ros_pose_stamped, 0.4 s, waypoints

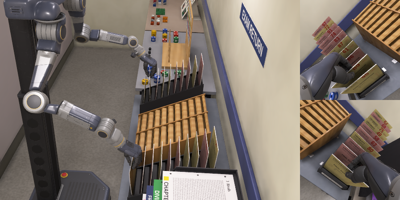R 438 -380 898, 0 0 -100, 99 11 0, 0, tips 16 39 125, 22 52 126, 3 50 125, -13 48 122, -27 49 110. L 476 388 938, 1 1 -100, -99 13 -1, 0, tips 16 -39 124, 21 -53 125, 4 -50 126, -13 -47 122, -27 -50 110. Base. Camera 546 -1626 2014, -3 85 -53, 100 5 3
right_pose: {position: {x: 0.4383, y: -0.3800, z: 0.8981}, orientation: {x: 0.668, y: 0.744, z: 0.003, w: 0.001}}
right_gripper: {position: 0.0000}
right_thumb: {thumb_x: 0.0156, thumb_y: 0.0387, thumb_z: 0.1247}
right_index: {index_x: 0.0217, index_y: 0.0524, index_z: 0.1260}
right_middle: {middle_x: 0.0035, middle_y: 0.0505, middle_z: 0.1250}
right_ring: {ring_x: -0.0126, ring_y: 0.0477, ring_z: 0.1222}
right_little: {little_x: -0.0271, little_y: 0.0485, little_z: 0.1096}
left_pose: {position: {x: 0.4763, y: 0.3881, z: 0.9378}, orientation: {x: -0.658, y: 0.753, z: 0.001, w: 0.005}}
left_gripper: {position: 0.0000}
left_thumb: {thumb_x: 0.0156, thumb_y: -0.0387, thumb_z: 0.1237}
left_index: {index_x: 0.0205, index_y: -0.0529, index_z: 0.1253}
left_middle: {middle_x: 0.0035, middle_y: -0.0504, middle_z: 0.1256}
left_ring: {ring_x: -0.0131, ring_y: -0.0474, ring_z: 0.1220}
left_little: {little_x: -0.0271, little_y: -0.0495, little_z: 0.1096}
base: {forward: 0.0000, left: 0.0000, turn_left: 0.000}

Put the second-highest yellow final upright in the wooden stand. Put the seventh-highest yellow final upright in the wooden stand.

right_pose: {position: {x: 0.4385, y: -0.3798, z: 0.8980}, orientation: {x: 0.668, y: 0.744, z: 0.003, w: 0.001}}
right_thumb: {thumb_x: 0.0164, thumb_y: 0.0515, thumb_z: 0.1206}
right_index: {index_x: 0.0207, index_y: 0.0444, index_z: 0.1230}
right_middle: {middle_x: 0.0039, middle_y: 0.0479, middle_z: 0.1236}
right_ring: {ring_x: -0.0127, ring_y: 0.0457, ring_z: 0.1214}
right_little: {little_x: -0.0270, little_y: 0.0485, little_z: 0.1096}
left_pose: {position: {x: 0.4852, y: 0.3855, z: 1.0082}, orientation: {x: -0.642, y: 0.766, z: 0.001, w: 0.001}}
left_thumb: {thumb_x: 0.0156, thumb_y: -0.0487, thumb_z: 0.1207}
left_index: {index_x: 0.0201, index_y: -0.0478, index_z: 0.1235}
left_middle: {middle_x: 0.0040, middle_y: -0.0479, middle_z: 0.1240}
left_ring: {ring_x: -0.0126, ring_y: -0.0457, ring_z: 0.1212}
left_little: {little_x: -0.0270, little_y: -0.0495, little_z: 0.1096}
